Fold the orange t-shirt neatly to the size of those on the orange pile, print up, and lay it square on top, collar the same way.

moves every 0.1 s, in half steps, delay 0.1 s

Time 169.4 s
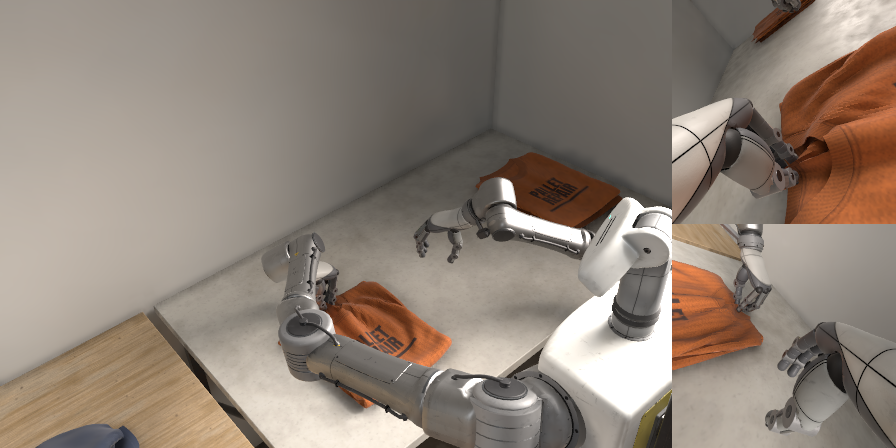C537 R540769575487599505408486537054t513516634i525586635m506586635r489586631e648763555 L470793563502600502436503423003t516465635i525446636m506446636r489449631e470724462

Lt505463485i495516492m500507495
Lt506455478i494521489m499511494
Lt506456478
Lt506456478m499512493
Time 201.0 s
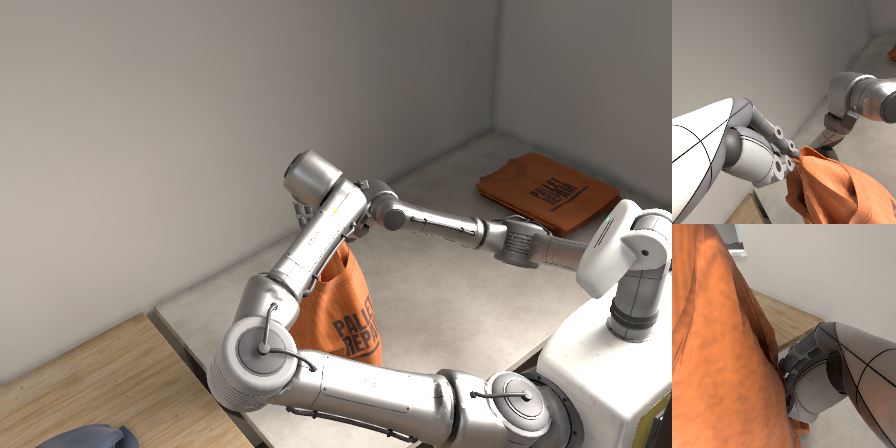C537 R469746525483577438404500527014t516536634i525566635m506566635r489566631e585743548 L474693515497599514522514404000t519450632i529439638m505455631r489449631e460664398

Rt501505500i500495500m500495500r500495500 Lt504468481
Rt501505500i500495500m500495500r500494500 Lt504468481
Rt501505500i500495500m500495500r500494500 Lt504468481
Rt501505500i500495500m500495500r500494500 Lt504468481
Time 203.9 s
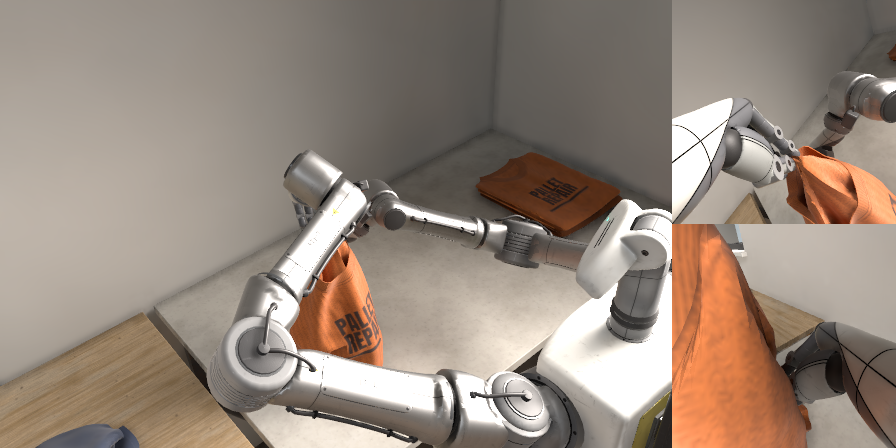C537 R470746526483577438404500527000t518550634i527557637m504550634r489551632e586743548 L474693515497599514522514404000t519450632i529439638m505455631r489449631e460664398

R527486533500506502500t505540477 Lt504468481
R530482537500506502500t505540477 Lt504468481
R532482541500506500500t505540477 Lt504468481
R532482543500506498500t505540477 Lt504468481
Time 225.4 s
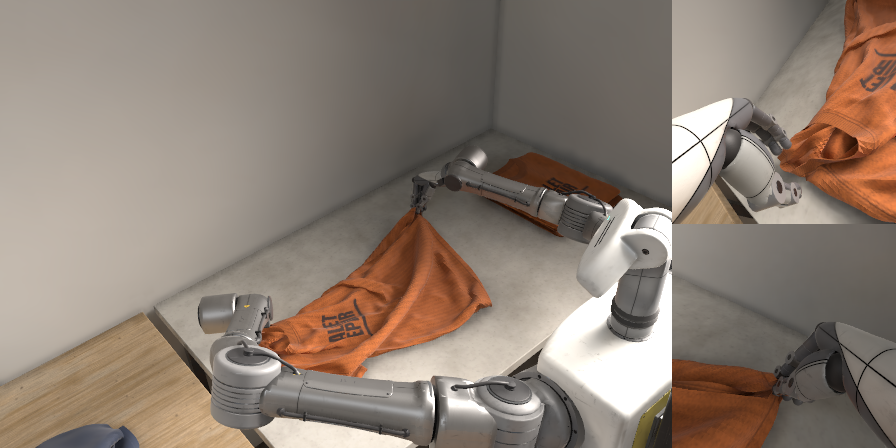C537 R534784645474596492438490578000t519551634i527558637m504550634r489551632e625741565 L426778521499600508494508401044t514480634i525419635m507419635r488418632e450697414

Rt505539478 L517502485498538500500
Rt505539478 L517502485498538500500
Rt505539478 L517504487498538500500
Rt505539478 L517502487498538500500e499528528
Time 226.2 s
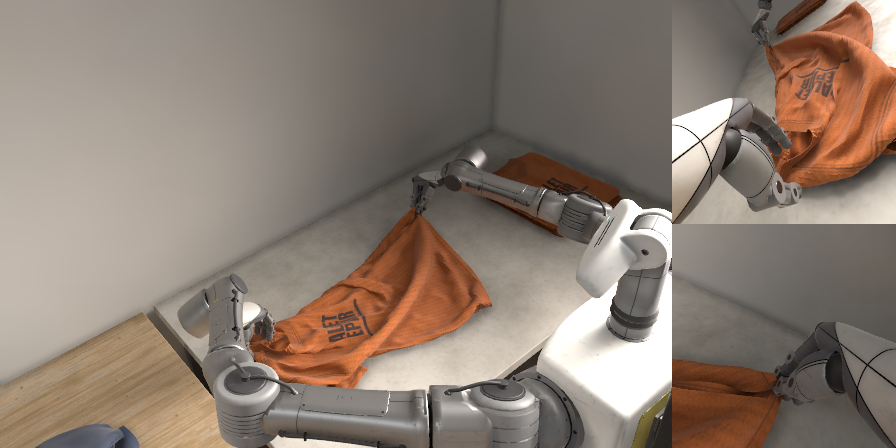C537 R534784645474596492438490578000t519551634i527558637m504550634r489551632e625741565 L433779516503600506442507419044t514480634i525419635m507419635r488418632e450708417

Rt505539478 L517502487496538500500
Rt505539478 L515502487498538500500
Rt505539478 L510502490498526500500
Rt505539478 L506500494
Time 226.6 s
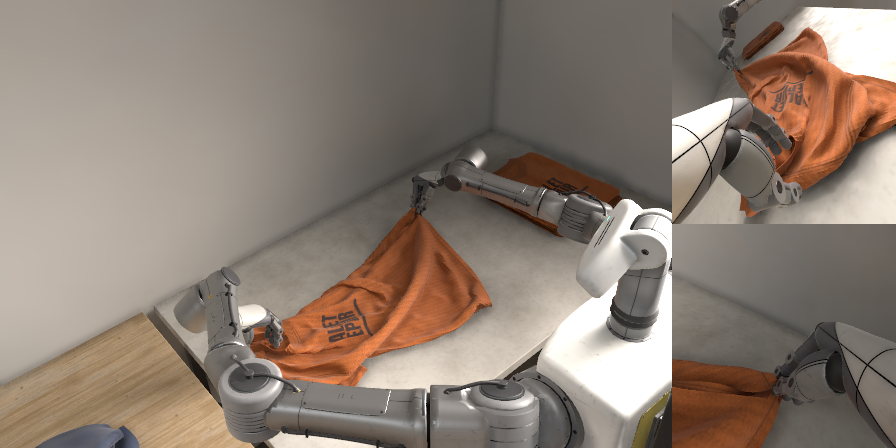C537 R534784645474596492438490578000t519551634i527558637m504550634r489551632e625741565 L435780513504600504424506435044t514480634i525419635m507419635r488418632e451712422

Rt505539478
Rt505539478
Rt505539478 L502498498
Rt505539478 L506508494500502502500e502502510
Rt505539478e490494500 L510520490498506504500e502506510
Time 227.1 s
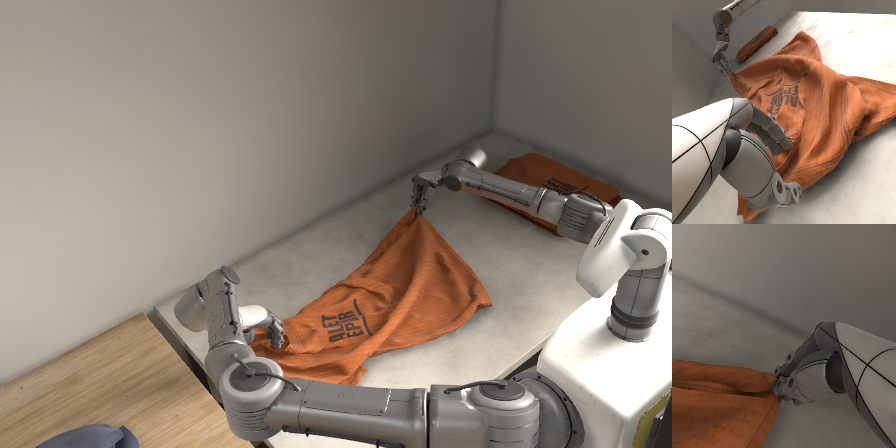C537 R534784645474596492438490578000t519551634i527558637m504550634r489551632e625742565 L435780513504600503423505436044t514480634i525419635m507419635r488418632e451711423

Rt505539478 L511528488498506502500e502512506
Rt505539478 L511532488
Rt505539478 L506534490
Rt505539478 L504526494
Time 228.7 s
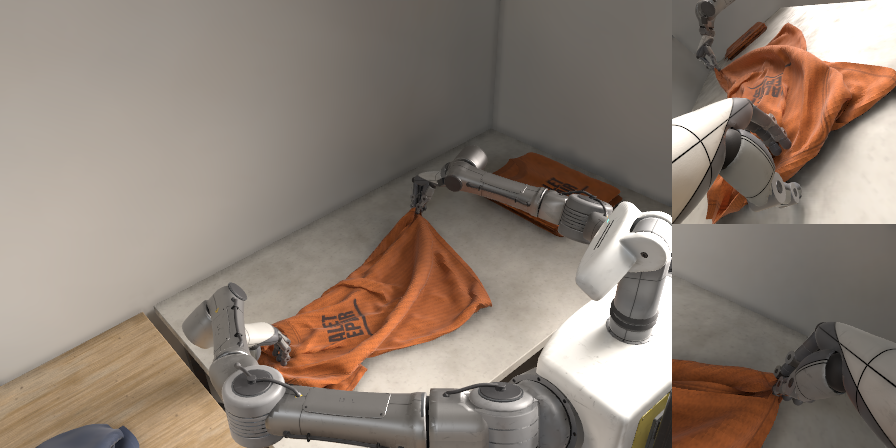C537 R534784645474596492438490578000t519551634i527558637m504550634r489551632e626742565 L437792511503600502421504438044t514480634i525419635m507419635r488418632e451716422

Rt505539478 Lr500505500
Rt505539478 Lt501496500i500504500m500504500r500505500
Rt505539478 Lt501496500i500504500m500504500r500505500
Rt505539478 Li500504500m500504500r500505500
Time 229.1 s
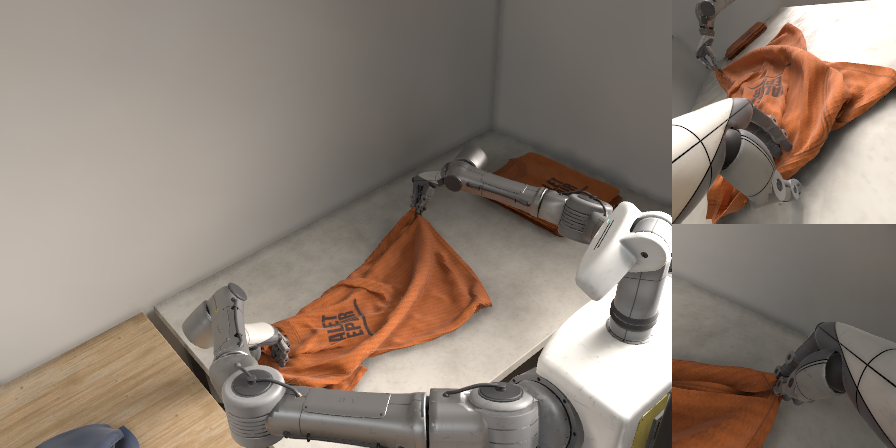C537 R534784645474596492438490578000t519551634i527558637m504550634r489551632e626742565 L437792511503600502421504438034t514475634i525424635m507424635r489425632e451716422

Rt505539478 Lt500497500i500504500m500504500r500506500
Rt505539478 Lt500497500i500504500m500504500r500506500
Rt505539478 Lt500497500i500504500m500504500r500506500
Rt505539478 Lt501497500i500504500m500504500r500506500
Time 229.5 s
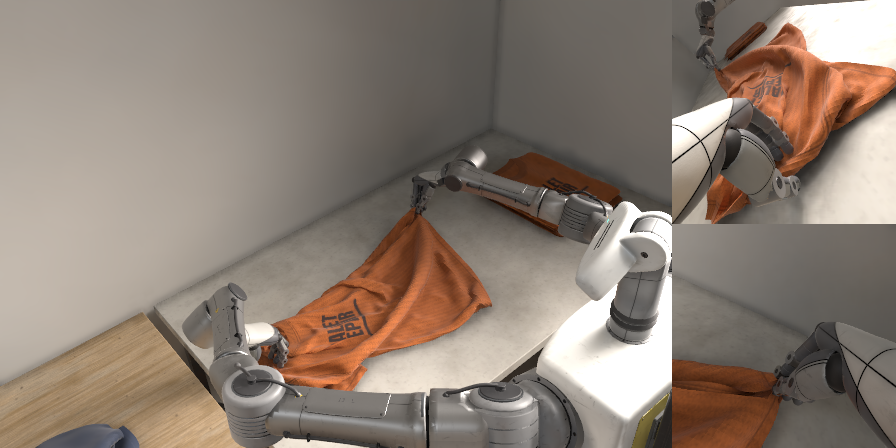C537 R534784645474596492438490578000t519551634i527558637m504550634r489551632e626742565 L437792511503600502421504438026t515471634i525429635m507429635r489432632e451716422

Rt505539478 Lt501496500i500504500m500504500r500506500
Rt505539478 Li500504500m500504500r500506500
Rt505539478 Lt501496500i500504500m500504500r500506500
Rt505539478 Lt501496500i500504500m500504500r500506500
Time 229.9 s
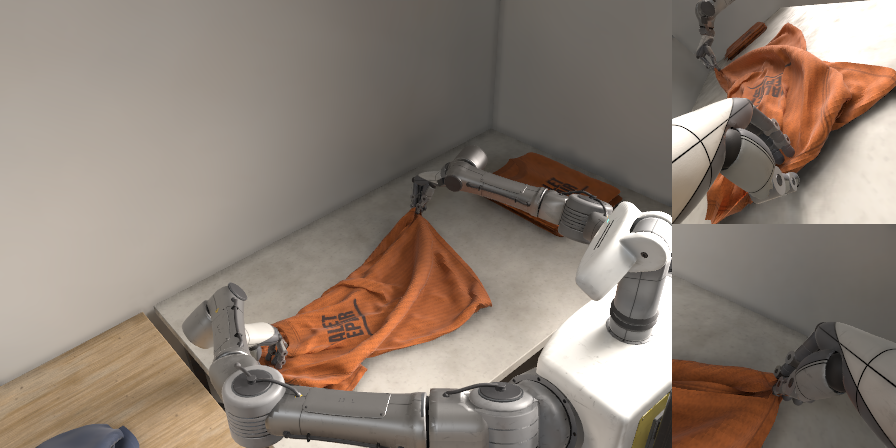C537 R534784645474596492438490578000t519551634i527558637m504550634r489551632e626742565 L437792511503600502421504438017t516467634i525434635m507434635r489439632e451716422

Rt505539478 Li500505500m500504500r500506500
Rt505539478 Lt501496500i500505500m500504500r500506500
Rt505539478 Li500505500m500504500r500506499
Rt505539478 Lt501496500i500505500m500504500
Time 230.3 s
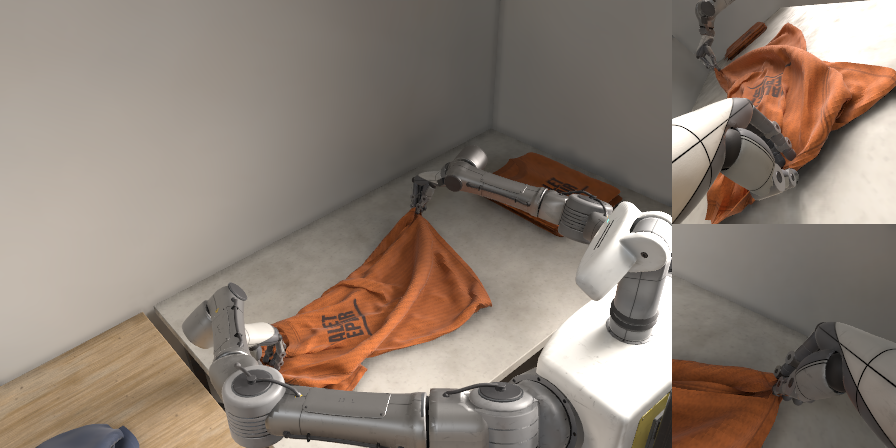C537 R534784645474596492438490578000t519551634i527558637m504550634r489551632e626742565 L437792511503600502421504438007t516463634i525440636m507439635r489447632e451716422

Rt505539478 Lt501496500i500505500m500504500
Rt505539478 Li500506499m500505500
Rt505539478 Lt501496500i500506499m500505500
Rt505539478 Lt501496500i500506499m500505500
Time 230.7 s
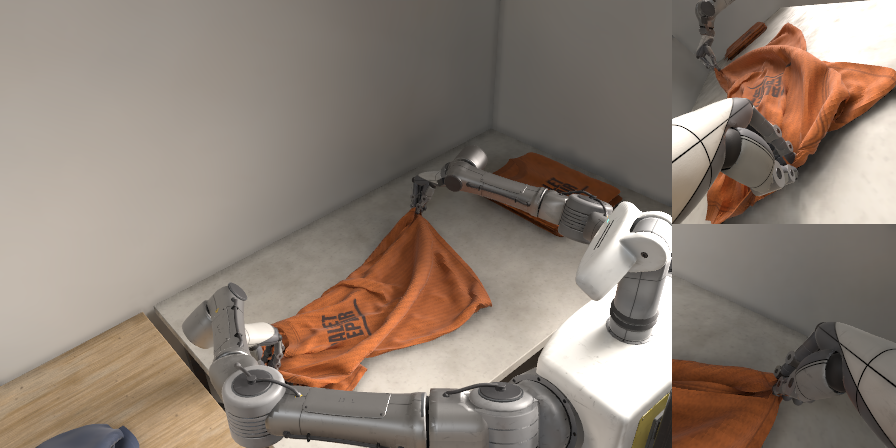C537 R534784645474596492438490578000t519551634i527558637m504550634r489551632e626742565 L437792511503600502421504438001t517461634i525445636m507443636r489449631e451716422

Rt505539478 Lt501495500m500506500
Rt505539478 Lt501493498i498504498m500503498
Rt505539478 Lt503476491i496513495m499508495
Rt505539478 Lt505462482i494520491m498513493
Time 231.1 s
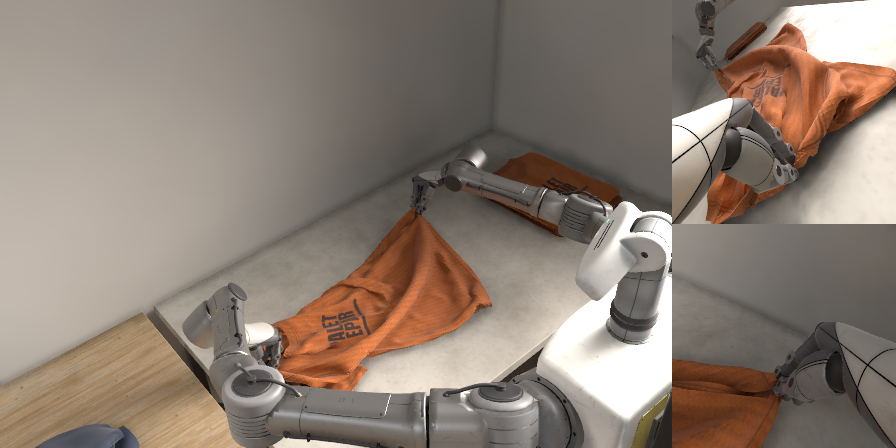C537 R534784645474596492438490578000t519551634i527558637m504550634r489551632e626742565 L437792511503600502421504438000t517460635i525446636m507444636r489449631e451716422

Rt505539478 Lt506457477i493524487m498515492
Rt505539478 Lt506459478i493524488
Rt505539478 Lt505460478
Rt505539478 Lt505460479
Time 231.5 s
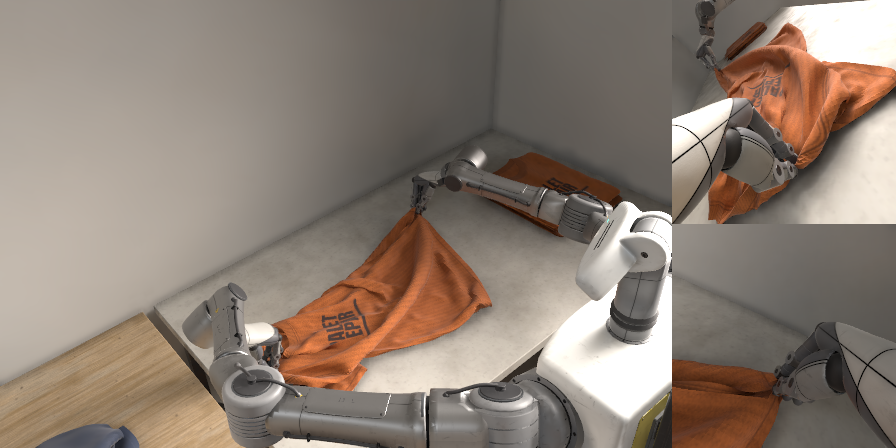C537 R534784645474596492438490578000t519551634i527558637m504550634r489551632e626742565 L437792511503600502421504438000t517457634i526446636m508448635r489449631e451716422

Rt505539478 Lt505460478
Rt505539478 Lt506459478
Rt505539478 Lt506459478
Rt505539478 Lt506459478
Rt505539478 Lt506459478
Rt505539478 Lt506459478
Rt505539478 Lt506460478
Rt505539478 Lt506460478
Rt505539478 Lt506459478
Rt505539478 Lt506459478
Rt505539478 Lt506459478
Rt505539478 Lt506460478
Rt505539478 Lt506460478
Rt505539478 Lt506459478
Rt505539478 Lt506459478
Rt505539478 Lt506459478
Rt505539478 Lt506460478
Rt505539478 Lt506460478
R504492498t505539478 L502490498t506459478
R508486498t505539478 L502482498t506459478
R514476495t505539478 L502470496502496498500t506459478
R517466489t505539478 L502462492504492496500t506460478
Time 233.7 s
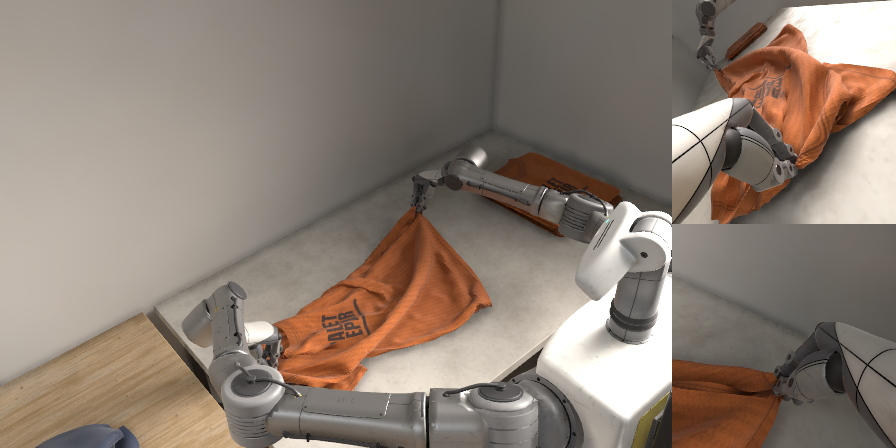C537 R535782645474596492438490578000t519551634i527558637m504550634r489551632e628741566 L437790511503600502422504438000t517457634i526446636m508448635r489449631e451715421

R519456485t505539478 L502450490506490494500t506460478
R523448483t505539478 L505444488506488492500t506459478
R525446483t505539478 L505440488506486492500t506459478
R525448481t505539478 L505440486506486492500t506459478e499474468
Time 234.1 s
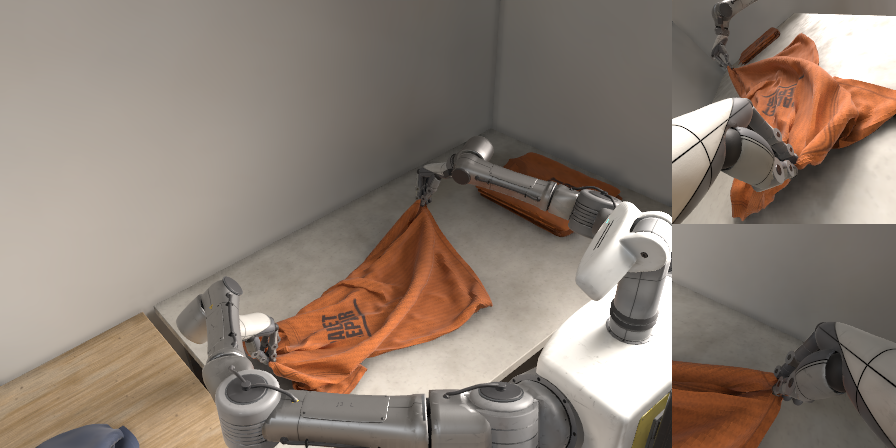C537 R539773642474596492438489578000t519551634i527558637m504550634r489551632e635739567 L438779509507600507427510432000t517457634i526446636m508448635r489449631e450710413

R523454483t505539478 L505446486506488494500t506459478e499472472
R519464485t505539478 L505458488504490496500t506459478
R510478490t505539478 L504476492502494496500t506460478
R504492496t505539478 Lt506460478
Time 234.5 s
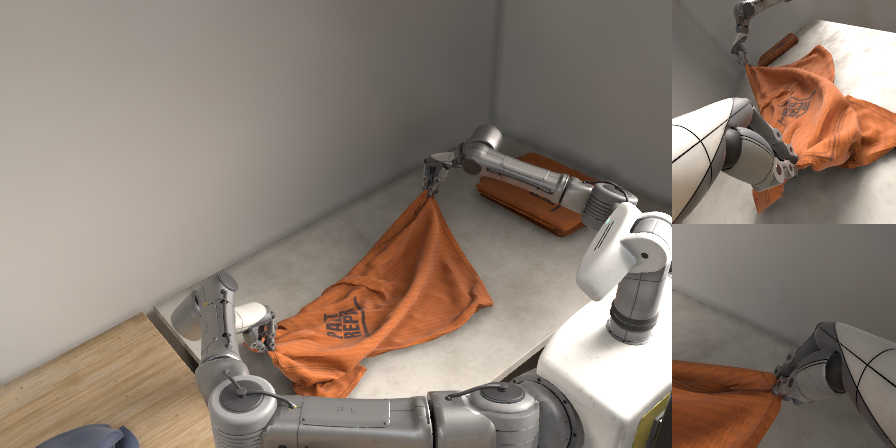C537 R543764639474596492438489578000t519551634i527558637m504550634r489551632e640737568 L439769507510599511433515427000t517457634i526445636m508448635r489449631e449705407

Rt505539478 Lt506460478m497512494
Rt505539478 Lt506459478
Rt505539478 Lt506459478
Rt505539478 Lt506459478
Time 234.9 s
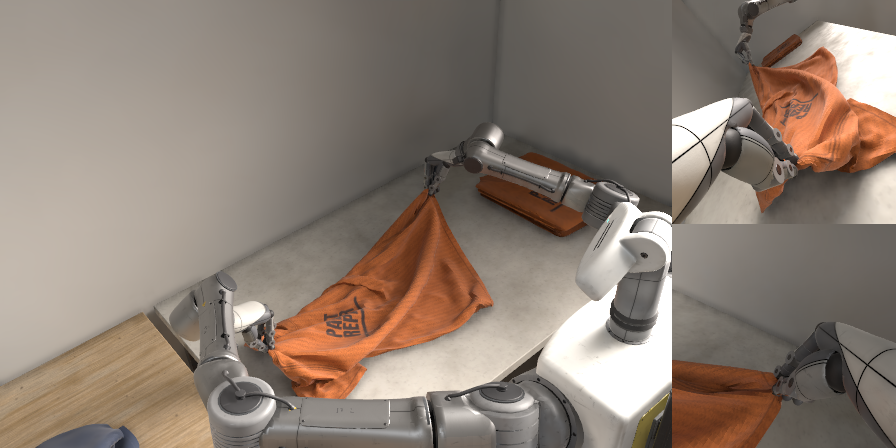C537 R543764639474596492438490578000t519551634i527558637m504550634r489551632e640737568 L439769507511599511434516427000t517457635i526445636m507448635r489449631e449705407

Rt505539478 Lt506459478
Rt505539478 Lt506459478
Rt505539478 Lt506459478
Rt505539478 Lt506459478
Rt505539478 Lt506459478
R504496496t505539478 L502494498t506459478
R510482490t505539478 L504480494502498500500t506459478
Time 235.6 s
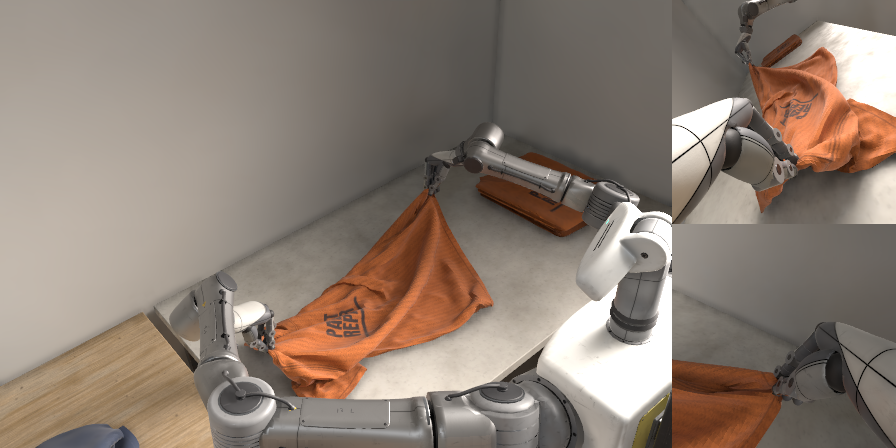C537 R543764639474596492438490578000t519551634i527558637m504550634r489551632e640737568 L439769507511599511434516427000t517457635i526445636m507448635r489449631e449705407

R521466483t505539478 L509464488502496500500t506459478
R529450475498500500500t505539478 L511448484502494500500t506459478
R533442471t505539478 L513442483502494500500t506459478
R535438467496500500500t505539478 L513436481502494500500t506459478e505464474
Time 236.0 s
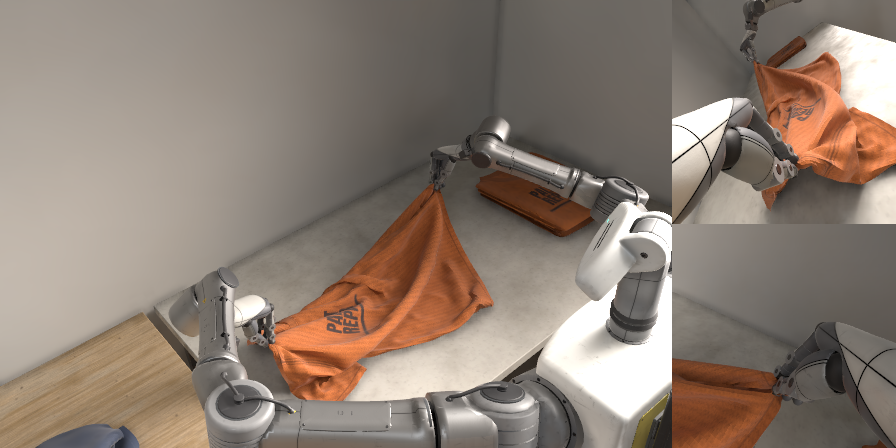C537 R548755634474596491438490578000t519551634i527558637m504550634r489551632e647734568 L440760504510599513437517424000t517457635i526445636m507448635r489449631e450701401

R538436466t505539478 L513432479500492498500t506459478
R542430466496500502500t505539478 L515424479502492498500t506459478
R544426462t505539478e540460502 L515422479502492498500t506459478
R546420460496498500500t505539478e540454500 L515418477502492498500t506459478
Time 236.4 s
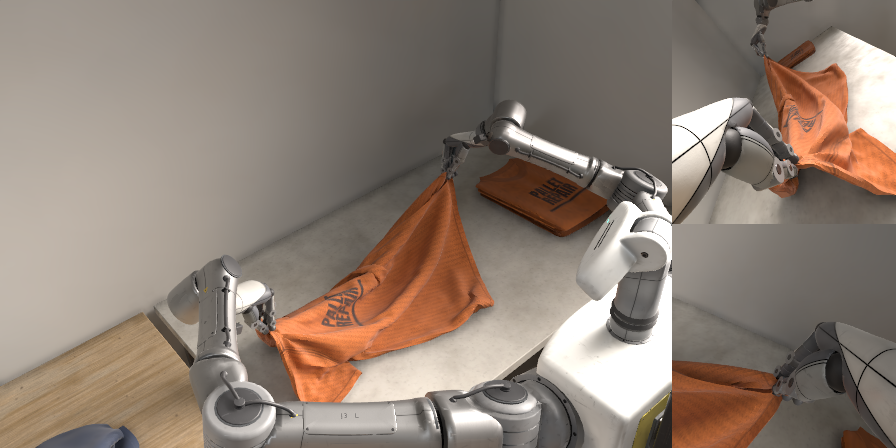C537 R556741627473596490439491578000t519551634i527558637m504550634r489551632e657727568 L443745500510598515441518421000t517457635i526445636m507448635r489449631e451693393

R548418458496498500500t505539478e538456498 L515414475502490498500t506459478
R548416458494500500500t505539478e534460495 L517414473502490498500t506459478
R550414456t505539478 L517412475502490498500t506459478
R550410456496500500500t505539478 L517410475502490498500t506459478
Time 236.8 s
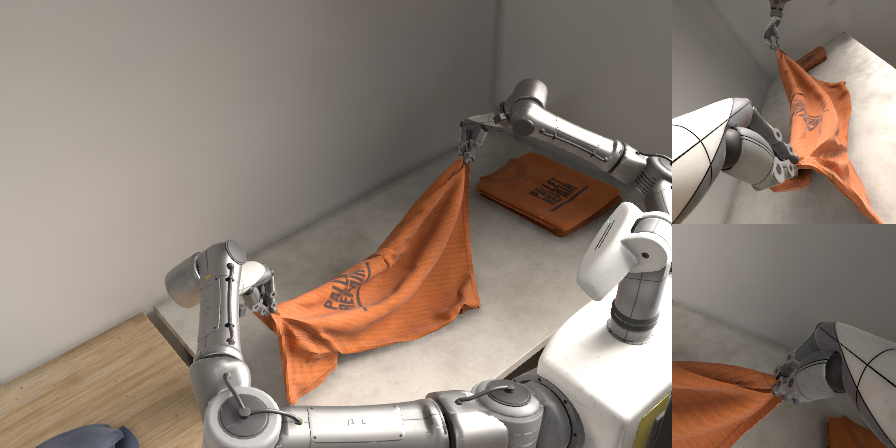C537 R566725618473595487438493579000t519551634i527558637m504550634r489551632e666718567 L446727495510598517447520417000t517457635i526445636m507448635r489449631e454686385

R550410454496498500500t505539478 L517408473502490498500t506459478
R550412454494498500500t505539478 L517410473502490498500t506460478e515470477
R550412456t505539478 L517410475502492498500t506460478e515470481
R550412456496500500500t505539478 L517410475502492498500t506459478
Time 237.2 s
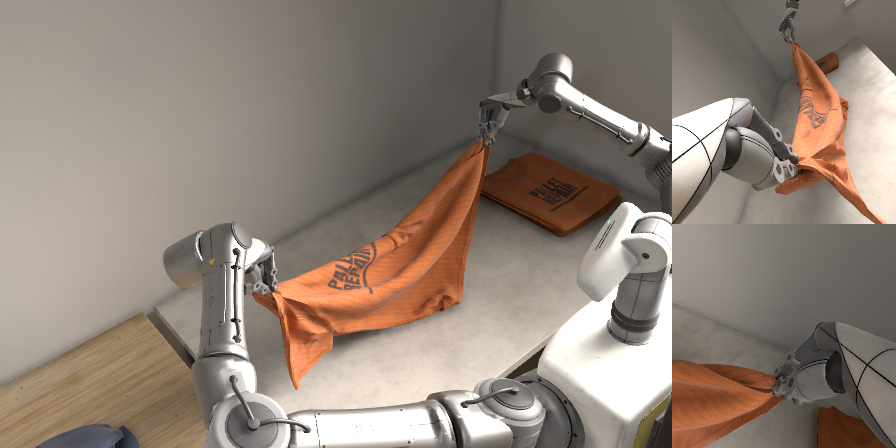C537 R576707609473595485438495578000t519551634i527558637m504550634r489551632e673709565 L450708490510598520454522414000t517457635i526445636m507449635r489449631e458679379

R548414458494500500500t505539478 L515412475502490498500t506459478
R546416458t505539478 L515416475502490498500t506459478
R546420460496500502500t505539478 L515420475502492498500t506460478
R544426462t505539478 L515424477502492500500t506460478
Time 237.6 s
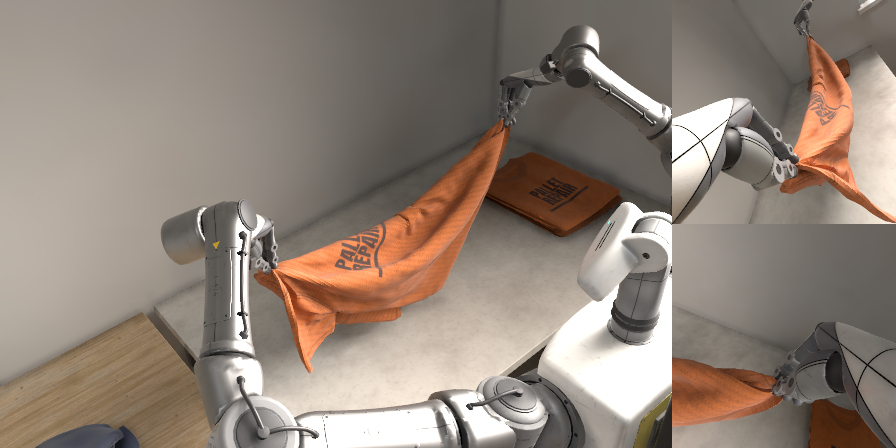C537 R586690600473595482438497579000t519551634i527558637m504550634r489551632e678700562 L453691485510597522460524412000t517457635i526445636m507449635r489449631e461676375

R542430464496498500500t505539478 L513428479502492500500t506459478
R537434468t505539478 L513434481502492498500t506459478
R533440471496500500500t505539478 L511440482502494498500t506460478
R529448473t505539478 L511446484500496500500t506460478
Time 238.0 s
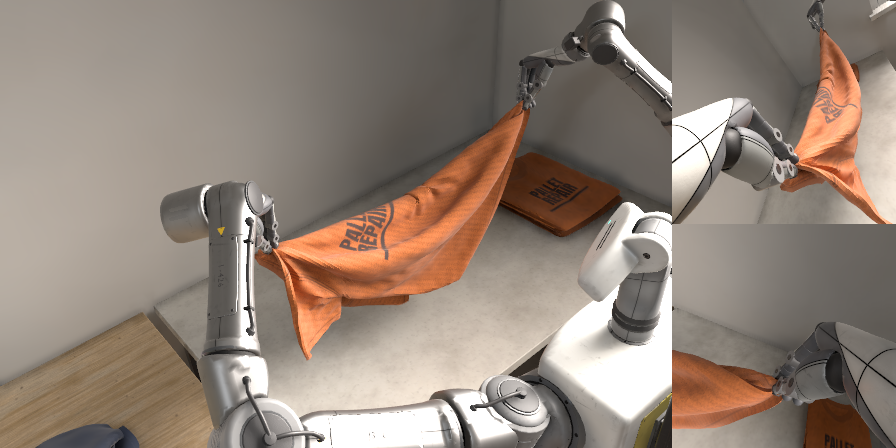C537 R593676594473594480438499578000t519551634i527558637m504550634r489551632e680693559 L455677481509597524465525410000t517457635i526445636m507449635r489449631e462673373

R527454475498500500500t505539478 L509452486500496500500t506460478e506484502
R517472485t505539478 L506470490t506459478
R508488494t505539478 Lt506459478
Rt505539478 Lt506460478
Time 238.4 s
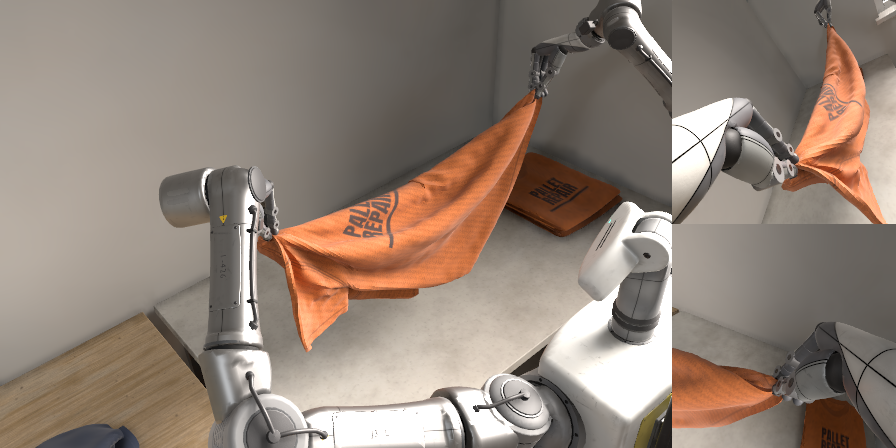C537 R597670591473594479438499578000t519551634i527558637m504550634r489551632e681690559 L456670480509597524467526409000t517457635i526445636m507449635r489449631e463671374

Rt505539478 Lt506460478
Rt505539478 Lt506460478
Rt505539478 Lt506459478
Rt505539478 Lt506459478
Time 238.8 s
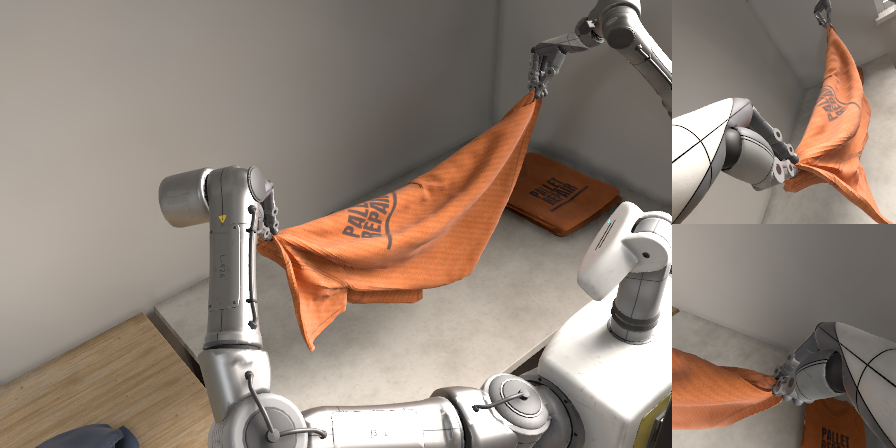C537 R597670591473594479438500578000t519551634i527558637m504550634r489551632e681690559 L456670480509597524467525409000t517457635i526445636m507449635r489449631e463671374

Rt505539478 Lt506460478
Rt505539478 Lt506460478
Rt505539478 Lt506460478
Rt505539478 Lt506459478
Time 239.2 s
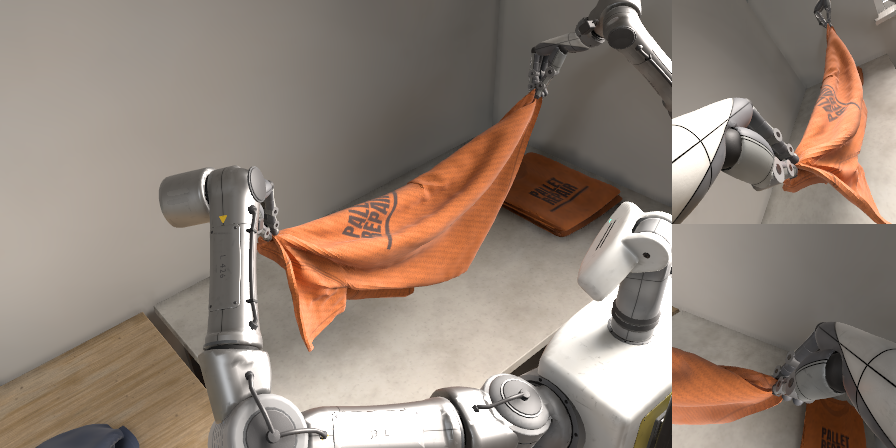C537 R597670591473594479438500578000t519551634i527558637m504550634r489551632e681690559 L456670480509597524467525409000t517457635i526445636m507449635r489449631e463671374

Rt505539478 Lt506459478
Rt505539478 Lt506460478
Rt505539478 Lt506460478
Rt505539478 Lt506460478
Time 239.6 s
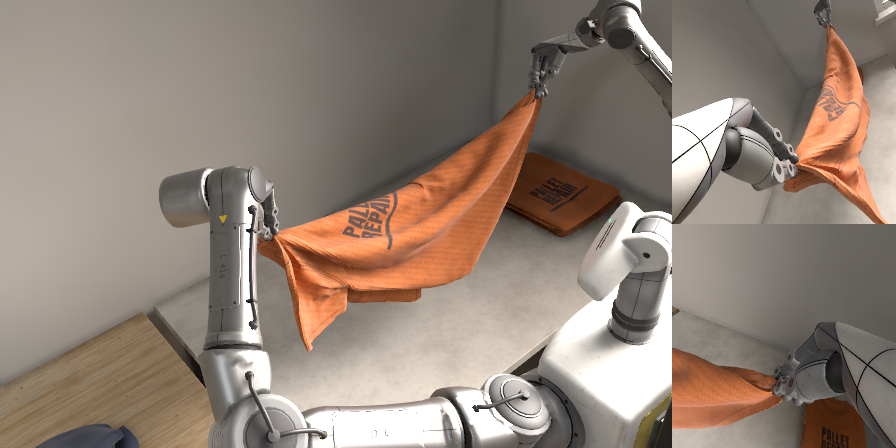C537 R597670591473594479438500578000t519551634i527558637m504550634r489551632e681690559 L456670480509597524467525409000t517457635i526445636m507449635r489449631e463671374

Rt505539478 Lt506460478
Rt505539478 Lt506460478
Rt505539478 Lt506460478
Rt505539478 Lt506460478
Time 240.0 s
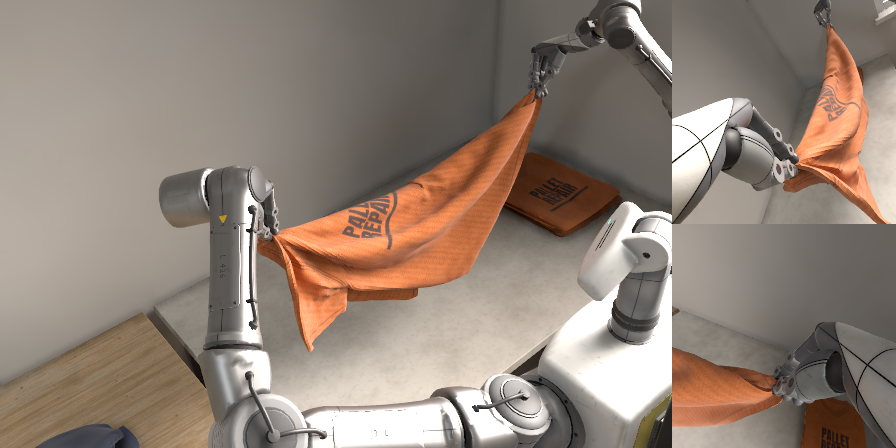C537 R597670591473594479438500578000t519551634i527558637m504550634r489551632e681690559 L456670480509597524467525409000t517457635i526445636m507449635r489449631e463671374

Rt505539478 Lt506460478
Rt505539478 Lt506460478
Rt505539478 Lt506460478
R506502496498500500500t505539478 L504502494t506460478
R512508493496500498500t505539478 L507508488t506460478
R521518485496500496500t505539478 L513518479t506460478
R527528479496500496500t505539478 L519528471t506460478
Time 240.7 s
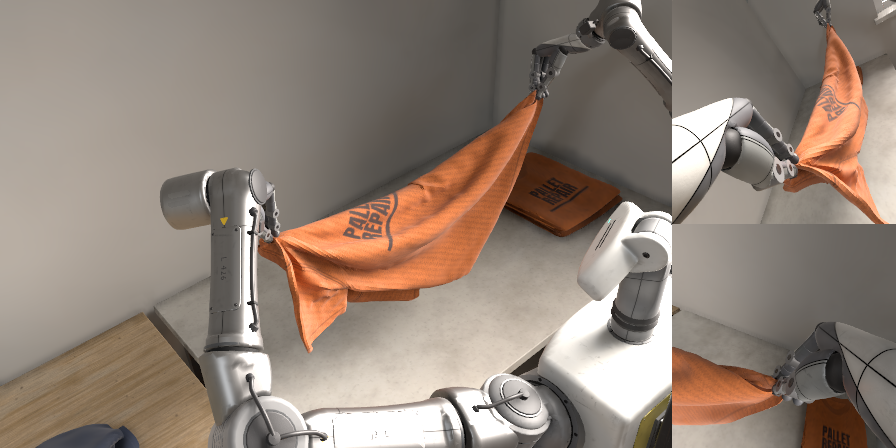C537 R598672590474594477438502578000t519551634i527558637m504550634r489551632e683690557 L457672479509597524467525409000t517457635i526445636m507449635r489449631e464672371

R531542473494500496500t505539478 L524540465t506460478
R535554469t505539478 L524552461t506460478
R531564471494500498500t505539478 L522564465t506460478
R523570473494500496500t505539478 L519570471t506460478
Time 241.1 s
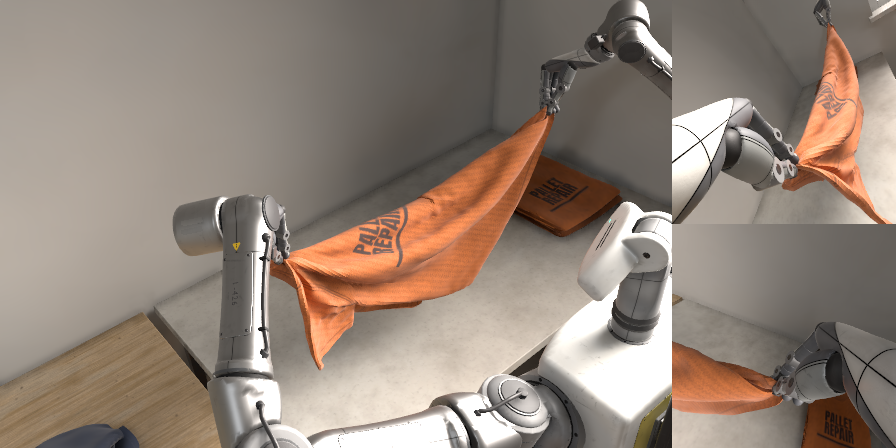C537 R605682585476594475438505578000t519551634i527558637m504550634r489551632e696692549 L461682472509597524467526409000t517457635i526445636m507449635r489449631e468675360

R513568483t505539478 L513568481t506460478
R506562494500500500500t505539478 L504562490t506460478
R498554506502500502500t505539478e525496475 L496554506t506460478
R487546517t505539478e504508498 L485546519t506460478
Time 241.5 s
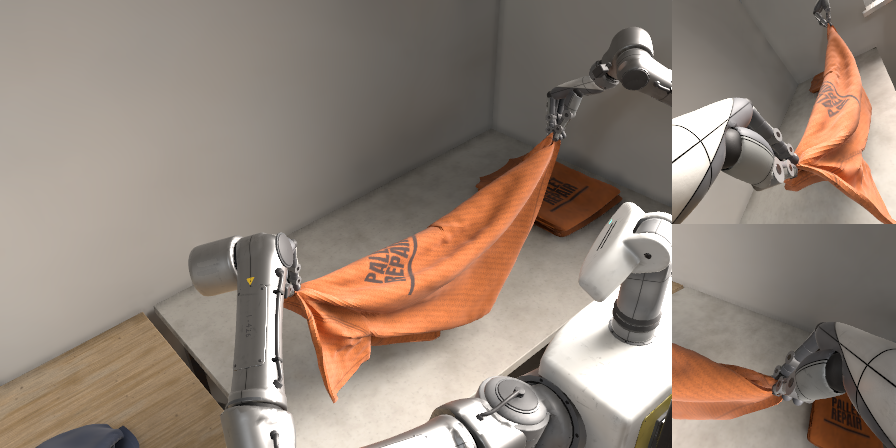C537 R607696582478594473438508578000t519551634i527558637m504550634r489551632e704690542 L463696469509597524467526409000t517457635i526445636m507449635r489449631e470677354

R476538535502500502500t505539478e483536527 L475540533t506460478
R466534549504500504500t505539478 L464536546500498500500t506460478
R457536558t505539478 L460534556t506460478
R453538562504500502500t505539478 L457536558t506460478
